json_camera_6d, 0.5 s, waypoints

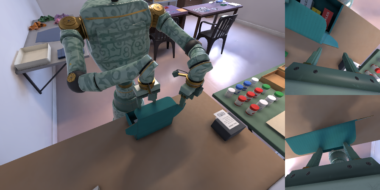R 21 40 633, 4 68 73, -91 33 -26, 68. L 218 29 642, 2 67 74, 76 -49 43, 68. Base. Camera 723, -2 -69 -72
{"right": {"position": [0.021, 0.040, 0.633], "rotation": [0.416, 0.655, -0.631, -0.909, 0.328, -0.258], "gripper": 0.068}, "left": {"position": [0.218, 0.029, 0.642], "rotation": [-0.653, -0.554, 0.516, 0.757, -0.495, 0.427], "gripper": 0.068}, "base": [0.000, 0.000, 0.000]}

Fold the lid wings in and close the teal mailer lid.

{"right": {"position": [-0.003, 0.022, 0.565], "rotation": [0.901, 0.290, -0.323, -0.432, 0.670, -0.604], "gripper": 0.068}, "left": {"position": [0.218, 0.029, 0.643], "rotation": [-0.654, -0.554, 0.516, 0.756, -0.495, 0.427], "gripper": 0.068}, "base": [0.000, 0.000, 0.000]}
